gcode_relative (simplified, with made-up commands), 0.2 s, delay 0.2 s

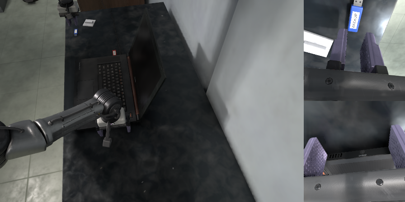R 532 -318 22, 0 0 -100, -100 -8 0, 94. L 304 327 61, 0 0 -100, -100 -5 0, 23. Base. Camera 639 -714 755, 5 57 -82, 100 -9 0

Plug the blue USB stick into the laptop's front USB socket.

T1 G91 G1 X0.0 Y0.0 Z0.0 A0.0 B0.0 C0.0 S94.0
T2 G91 G1 X0.3 Y-1.7 Z-13.2 A0.0 B0.0 C0.0 S30.8
